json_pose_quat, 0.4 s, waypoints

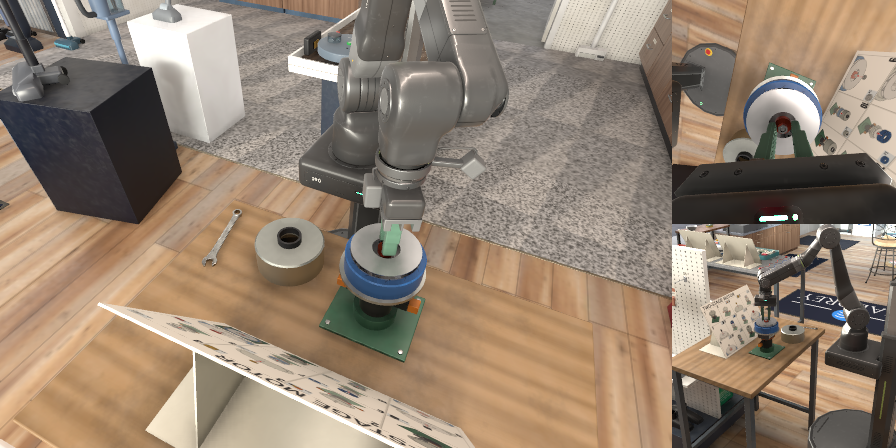R 480 208 200, 0 0 -100, 90 45 0, 21. Base. Camera 884 291 614, -67 -28 -69, -42 91 4
{"arm": {"position": [0.480, 0.208, 0.200], "rotation": [0.000, -0.526, -0.850, -0.001], "gripper": 0.021}, "base": [0.000, 0.000, 0.000]}

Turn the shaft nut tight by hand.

{"arm": {"position": [0.479, 0.207, 0.199], "rotation": [-0.002, -0.168, -0.986, 0.001], "gripper": 0.000}}
